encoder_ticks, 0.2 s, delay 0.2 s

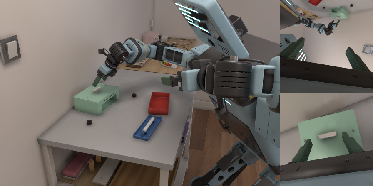R joints 110 76 -66 111 -123 93 73, 538 -505 143, 42 -39 -82, -68 -73 0, 80. L joints 26 127 24 112 17 60 101, 408 173 406, 0 -94 -34, 100 0 -1, 110. Torso joints 308. Base. Camera 730 785 683, -27 -86 -43, -95 30 0
3302,2915,1301,3313,650,3103,2879,80,2346,3495,2323,3320,2242,2727,3193,110,308,0,0,2048

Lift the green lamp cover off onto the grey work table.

3252,2912,1282,3279,615,3033,2882,80,2346,3494,2323,3320,2241,2728,3193,110,308,0,0,2048
